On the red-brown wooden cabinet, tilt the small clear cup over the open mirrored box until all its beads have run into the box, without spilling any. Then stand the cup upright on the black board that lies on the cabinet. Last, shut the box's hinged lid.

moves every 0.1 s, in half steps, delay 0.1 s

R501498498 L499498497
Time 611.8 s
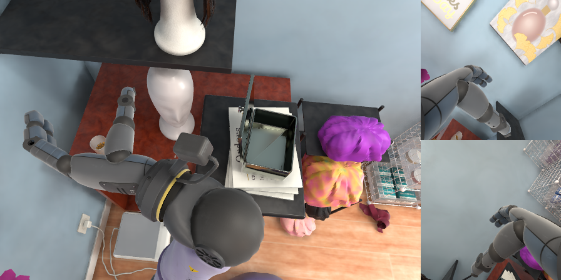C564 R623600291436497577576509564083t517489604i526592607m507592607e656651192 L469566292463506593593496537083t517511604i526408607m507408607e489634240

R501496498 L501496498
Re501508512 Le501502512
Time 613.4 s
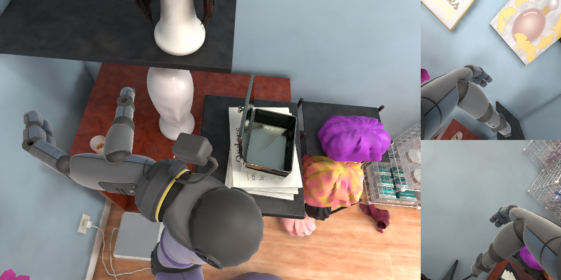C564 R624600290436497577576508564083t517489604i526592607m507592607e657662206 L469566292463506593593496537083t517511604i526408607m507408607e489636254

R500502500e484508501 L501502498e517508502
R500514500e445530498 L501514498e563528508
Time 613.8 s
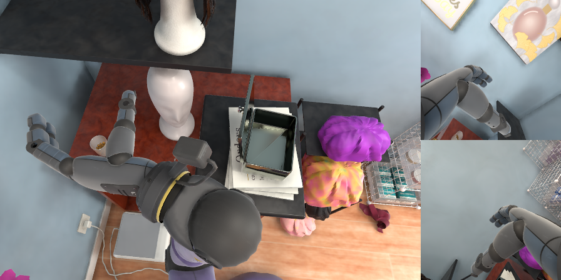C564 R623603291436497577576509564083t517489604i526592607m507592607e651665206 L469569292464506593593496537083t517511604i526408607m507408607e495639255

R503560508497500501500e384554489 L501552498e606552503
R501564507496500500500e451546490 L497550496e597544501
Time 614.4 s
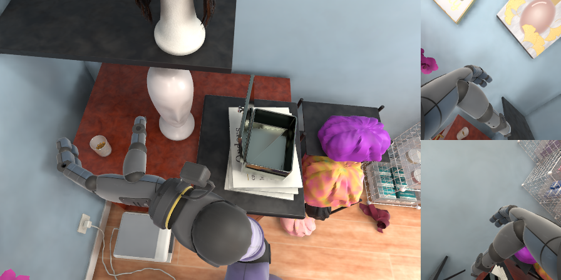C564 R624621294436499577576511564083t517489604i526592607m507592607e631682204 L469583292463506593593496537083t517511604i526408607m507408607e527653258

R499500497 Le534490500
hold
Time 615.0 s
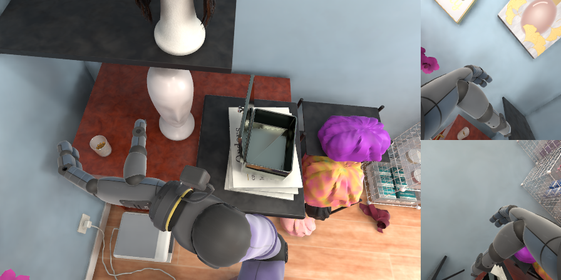C564 R624622294436499577576511564083t517489604i526592607m507592607e631685205 L469584292463506593593496537083t517511604i526408607m507408607e535651259

L453530552488506498500e395536506
L438540563483506498500e377534502
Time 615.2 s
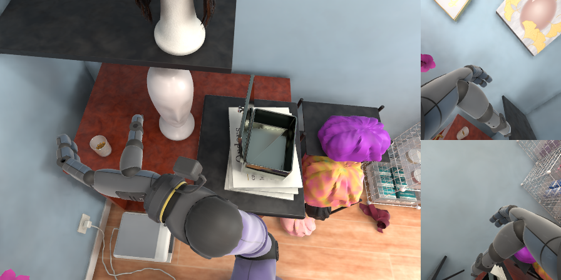C564 R624622294436499577576511564083t517489604i526592607m507592607e631685205 L466586297465509593593497536083t517511604i526408607m507408607e531653259

L436546563481508497500e378528493
L436554559476512494500e380524483
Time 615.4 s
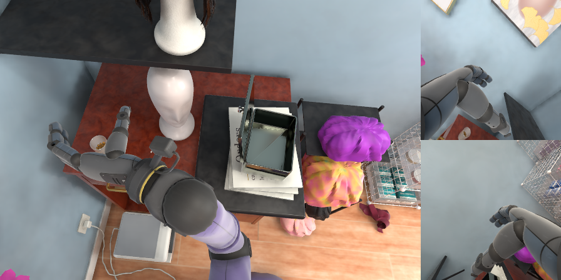C564 R624622294436499577576511564083t517489604i526592607m507592607e631685205 L459592304467515593594498534083t517511604i526408607m507408607e517657260

L434560549475512492500e392514478
L435568538472512490500e423512478
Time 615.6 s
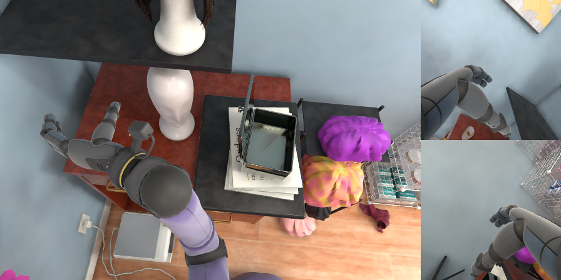C564 R624622294436499577576511564083t517489604i526592607m507592607e631685205 L452598311471525592595499530083t517511604i526408607m507408607e504659258

L439576531470514489500e455508483
L444580525472516488500e470510480
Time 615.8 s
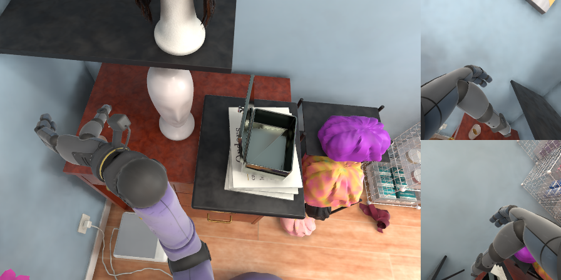C564 R624622294436499577576511564083t517489604i526592607m507592607e631685205 L445607315477536590597498526083t517511604i526408607m507408607e495660255

L448586518476514490500e474516477
L451588513481514493500e478522473
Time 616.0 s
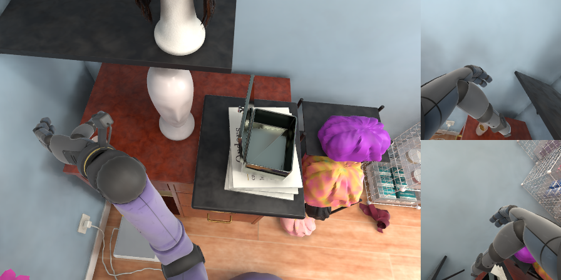C564 R624622294436499577576511564083t517489604i526592607m507592607e631685205 L439617318484546587598496520083t517511604i526408607m507408607e491661253

L456592511486512493500e483524468
L460594508489510494500
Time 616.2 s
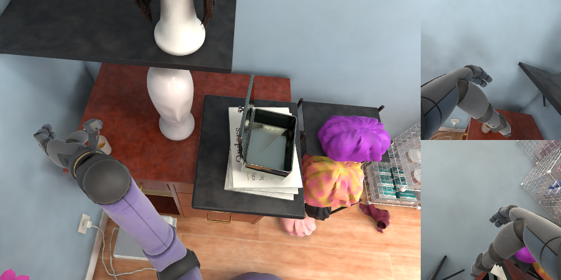C564 R624622294436499577576511564083t517489604i526592607m507592607e631685205 L433628320490552585599494515083t517511604i526408607m507408607e489664250

L464596508493508496500
L469598508496508498500
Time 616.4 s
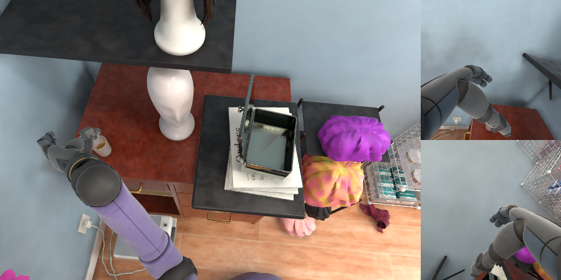C564 R624622294436499577576511564083t517489604i526592607m507592607e631685205 L429639321494556583599493512083t517511604i526408607m507408607e487667246

L472600506497506501500
L475600505498502504500
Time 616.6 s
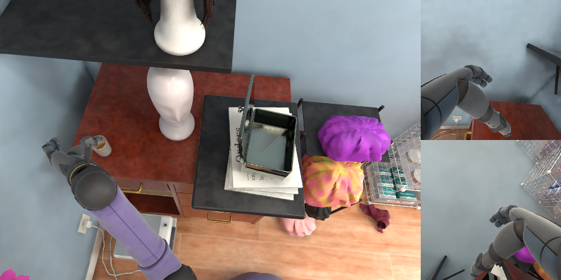C564 R624622294436499577576511564083t517489604i526592607m507592607e631685205 L426650322497557582599492509083t517511604i526408607m507408607e487670242

L478600504500500504500e501524462
L478600502499500506500
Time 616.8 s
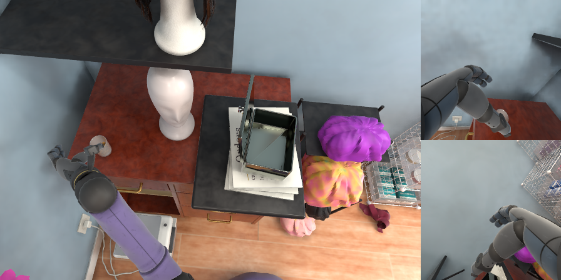C564 R624622294436499577576511564083t517489604i526592607m507592607e631685205 L423662323497557582599493509083t517511604i526408607m507408607e488673238

L479598498501500507500
L480590494501500507500
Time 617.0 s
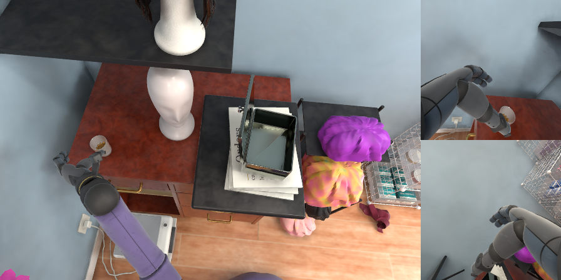C564 R624622294436499577576511564083t517489604i526592607m507592607e631685205 L421671323496558582600495509083t517511604i526408607m507408607e488675234

L484574492501500507500
L490540493500500504500
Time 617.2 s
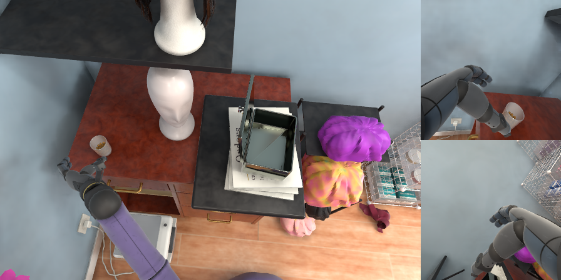C564 R624622294436499577576511564083t517489604i526592607m507592607e631685205 L418683322494557582600498508083t517511604i526408607m507408607e488677231

hold
L502496496
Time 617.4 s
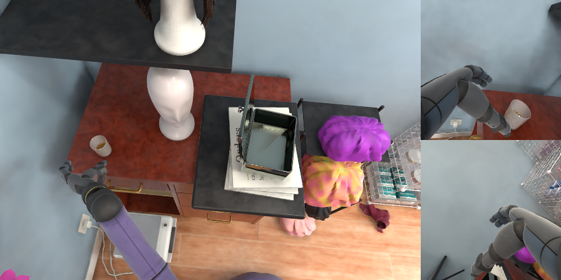C564 R624622294436499577576511564083t517489604i526592607m507592607e631685205 L417687322493557582600500508083t517511604i526408607m507408607e488678229

hold
hold
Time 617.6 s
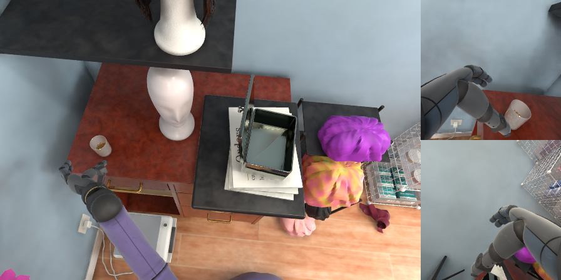C564 R624622294436499577576511564083t517489604i526592607m507592607e631685205 L417687322493557582600500508083t517511604i526408607m507408607e488678229

hold
L501494498
L502492496
L502492496
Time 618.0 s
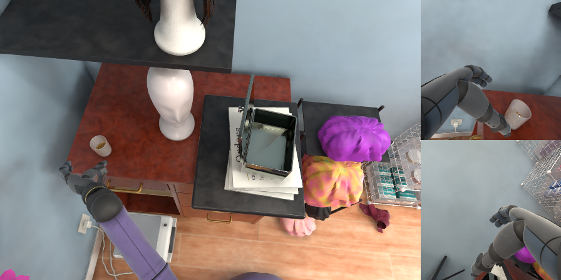C564 R624622294436499577576511564083t517489604i526592607m507592607e631685205 L417687322493557582600500508083t517511604i526408607m507408607e488678229

hold
hold
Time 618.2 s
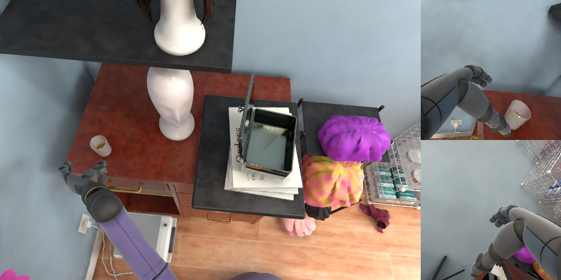C564 R624622294436499577576511564083t517489604i526592607m507592607e631685205 L417686322493557582600500508083t517511604i526408607m507408607e488678229

L504522527t500496501i500505500m500505500
L506546557
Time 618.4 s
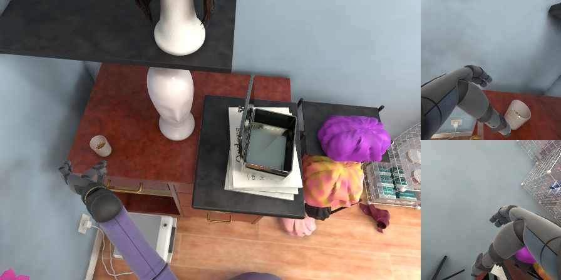C564 R624622294436499577576511564083t517489604i526592607m507592607e631685205 L417687322493557582600500508083t517511604i526408607m507408607e488678229

L504550565i500505500m500505500
L501542559t500496501i500501500m500501500
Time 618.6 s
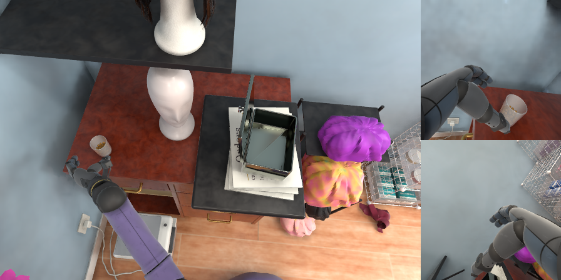C564 R624622294436499577576511564083t517489604i526592607m507592607e631685205 L418693330494557582600500508080t517507605i526412607m507412607e489676234

L498534546t500491502i500504501m500502501
L499526538t500494500i500505500m500505500
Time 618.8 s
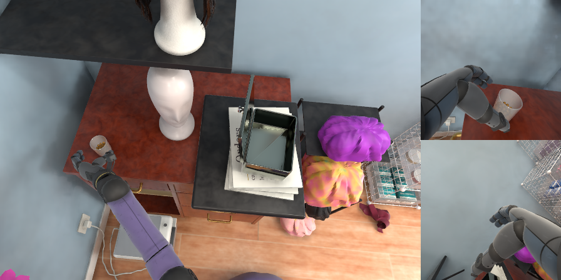C564 R624622294436499577576511564083t517489604i526592607m507592607e631685205 L418698336494557582600500508077t517506606i526413607m507413607e488672240

L499518529
L500512522t500499499
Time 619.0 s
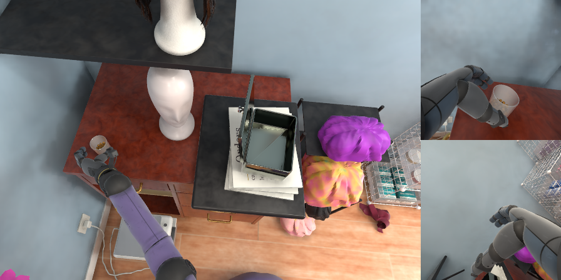C564 R624622294436499577576511564083t517489604i526592607m507592607e631685205 L418701340494557582600500508068t517500606i526416607m507416607e487668245

L501506512
Lt500492501i500506500m500504500
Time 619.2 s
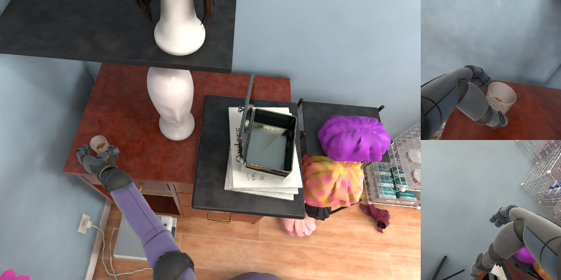C564 R624622294436499577576511564083t517489604i526592607m507592607e631685205 L418702342494557582600500508067t517500606i526418607m507418607e486665248

Lt500497500i500502500m500501500
Lt500492500i500505500m500503500
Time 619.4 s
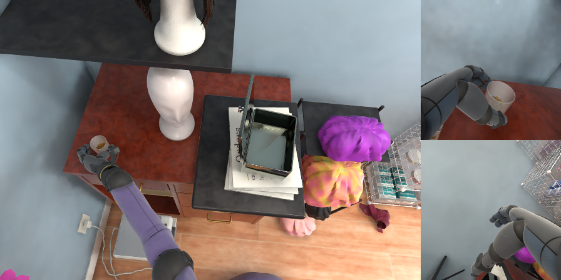C564 R624622294436499577576511564083t517489604i526592607m507592607e631685205 L418703343494557582600500508064t517499606i526419607m507419607e486664249

Lt500498500i500505500m500505500
Lt500497500
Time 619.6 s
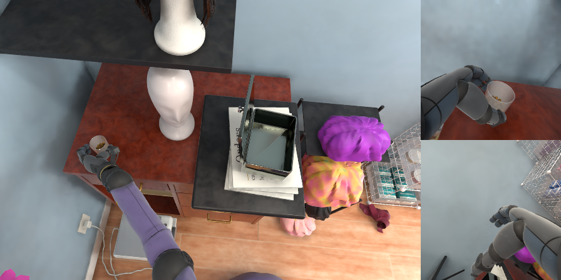C564 R624622294436499577576511564083t517489604i526592607m507592607e631685205 L418703343494557582600500508057t517494606i526421607m507421607e486664249

Lt500497500i500505500m500505500
Li500505500m500505500
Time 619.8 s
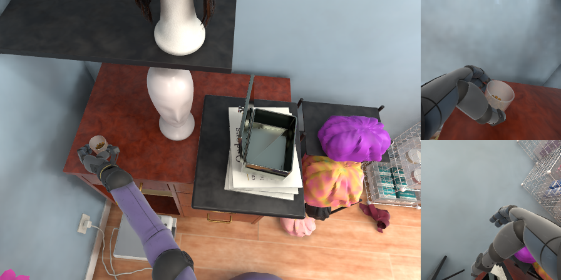C564 R624622294436499577576511564083t517489604i526592607m507592607e631685205 L418703343494557582600500508053t517493606i526425607m507425607e486664249

Li500505500m500505500
Lt500497500i500505500m500505500
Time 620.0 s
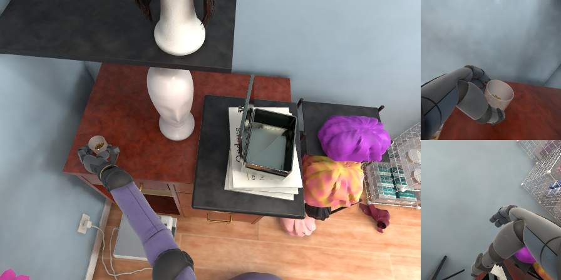C564 R624622294436499577576511564083t517489604i526592607m507592607e631685205 L418703343494557582600500508048t517492606i526428607m507428607e486664249

Lt500501500i500499500m500505500
Li500499500m500505500
Lm500505500
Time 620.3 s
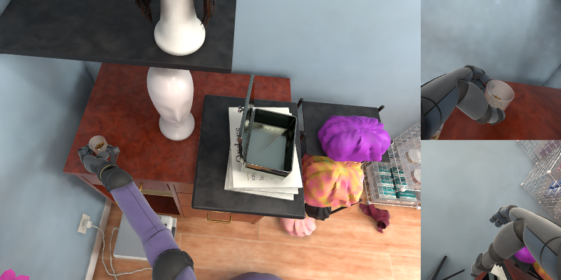C564 R624622294436499577576511564083t517489604i526592607m507592607e631685205 L418703343494557582600500508047t517492606i526430607m507430607e486664249

Lt500501500
Lm500505500
Lm500505500
Lm500505500
hold
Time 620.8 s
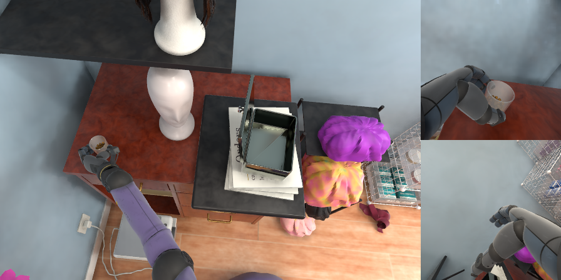C564 R624622294436499577576511564083t517489604i526592607m507592607e631685205 L418703343494557582600500508048t517494606i526431607m507431607e486664249

Lm500505500
Lm500502500
Lt500495500i500504499m500502499
Lt500490499i500508498m500504499
Lt501485499i500510498m500506499
L502492496
